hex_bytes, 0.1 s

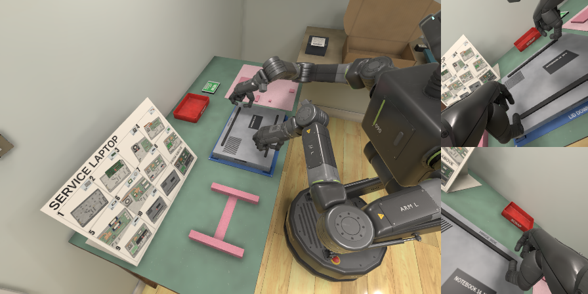R 70 629 782, -7 100 -1, -95 -7 31, 11, tips 18 29 106, 17 65 108, 6 43 74, -10 40 66, -21 39 59. L 148 626 532, -5 100 2, 94 5 -33, 11, tips 18 -28 106, 17 -65 108, 6 -43 74, -10 -40 66, -21 -39 60. Base. Camera 697, -2 76 65, 100 3 0

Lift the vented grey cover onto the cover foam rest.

7F881581A8037EA812E3780080080080080080080080080080080080080080080081780B8167EE7FF818E26800800800800800800800800800800800800800800800800800800
